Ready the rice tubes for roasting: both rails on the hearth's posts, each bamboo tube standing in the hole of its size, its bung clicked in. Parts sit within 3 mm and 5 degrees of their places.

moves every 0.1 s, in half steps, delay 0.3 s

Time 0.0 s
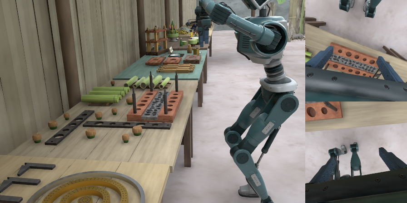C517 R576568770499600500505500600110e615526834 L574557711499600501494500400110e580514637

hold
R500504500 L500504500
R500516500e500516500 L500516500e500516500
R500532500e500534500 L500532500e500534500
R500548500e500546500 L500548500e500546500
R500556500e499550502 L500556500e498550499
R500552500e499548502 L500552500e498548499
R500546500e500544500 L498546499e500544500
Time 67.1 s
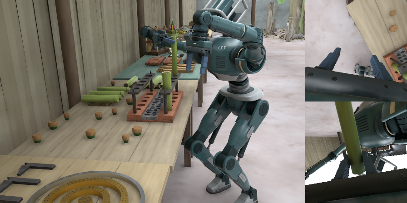C517 R534557736587527458544501590031e515565825 L542570572485598491443499582077e612541611

hold
R499514502503498504500
hold
hold
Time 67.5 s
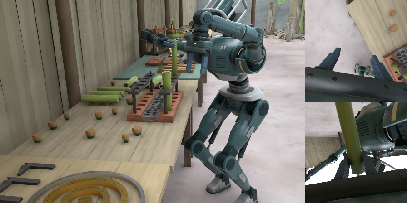C517 R534561736586527457544501590031e515567826 L542570572485598491443499582077e612541611

R498542499
R498574499
R496600500
R497606501
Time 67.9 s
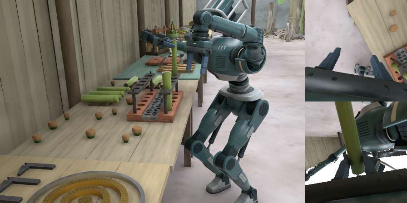C517 R534562736587527458544502590031e515567826 L542570572485598491443499582077e612541611

R497600501
R500586500
R498576499
R497570501
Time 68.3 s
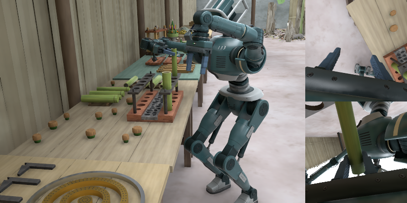C517 R533576736587526458543501590031e516570827 L542570572485598491443499582077e612541611

R497568501e499504497
R497564501e498502499
R497538501e500498500
R497518501
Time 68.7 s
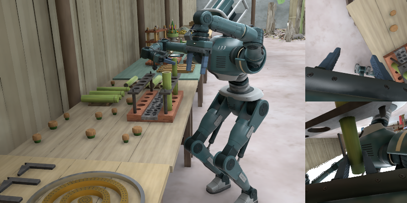C517 R533588736587527458543501590031e516573827 L542570572485598491443499582077e612541611

R497512501504500506500
hold
hold
R497506501503500504519
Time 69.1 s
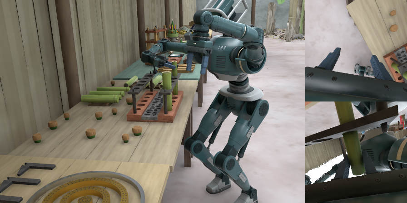C517 R533595736587526458544501590031e516573827 L542570572485598491443499582077e612541611

R497502501
hold
hold
hold
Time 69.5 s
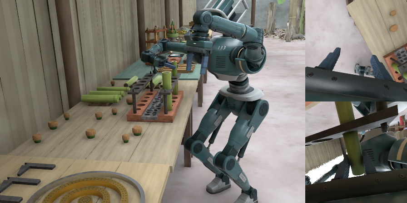C517 R533595736586527458544501590031e516573827 L542570572485598491443499582077e612541611

hold
R483490508
R466482515501502503500
R451478519502514505500
